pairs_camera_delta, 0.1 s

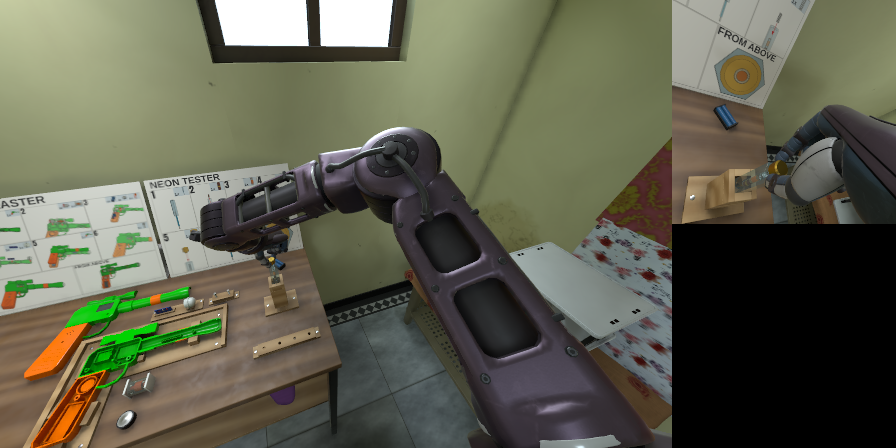R -153 84 527, 1 80 61, 29 -58 76, 5, tips 12 27 104, 13 52 105, 6 37 54, -9 36 47, -18 35 43. Base. Camera 561, 0 -80 -61

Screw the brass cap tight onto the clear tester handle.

position x=+0 y=+0 z=+0 grip=+4 thumb thumb_x=+0 thumb_y=-3 thumb_z=+0 index index_x=+0 index_y=+3 index_z=+0 middle middle_x=+0 middle_y=+0 middle_z=-1 ring ring_x=+0 ring_y=+0 ring_z=+0 little little_x=+1 little_y=-1 little_z=+1 | base forward=+0 left=+0 turn_left=+0.0
